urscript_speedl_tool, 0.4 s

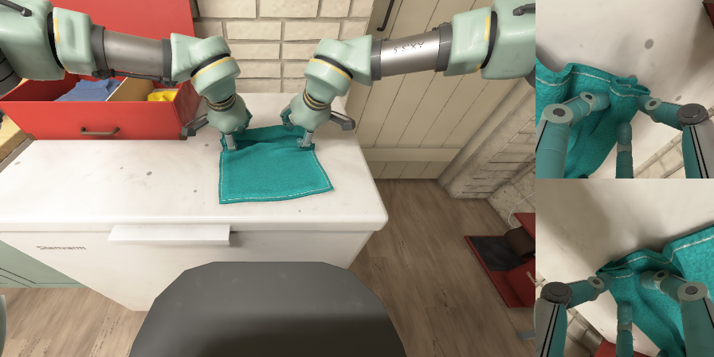R 84 369 500, -10 87 48, -82 20 -54, 33, tips 0 -24 147, 24 13 147, -20 12 146. L -91 369 485, 0 90 44, -91 -18 36, 33, tips 0 23 147, 23 -14 148, -20 -12 147. Base. Head 0 48. Camera 400, 0 75 66, 100 0 0

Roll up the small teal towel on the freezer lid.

speedl(in_tool([0.014, 0.011, -0.010, -0.11, 0.17, 0.00]), a=5) # right
rq_move(194) # right
set_thumb([0.000, -0.003, -0.001]) # right
set_index([-0.005, -0.002, 0.000]) # right
set_middle([-0.001, 0.003, -0.001]) # right
speedl(in_tool([0.016, -0.008, -0.009, 0.10, 0.17, -0.01]), a=5) # left
rq_move(197) # left
set_thumb([0.000, 0.000, 0.000]) # left
set_index([-0.003, 0.003, -0.002]) # left
set_middle([-0.003, 0.000, 0.000]) # left
set_base([0.000, 0.000, 0.000])
set_head([0.00, 0.00])
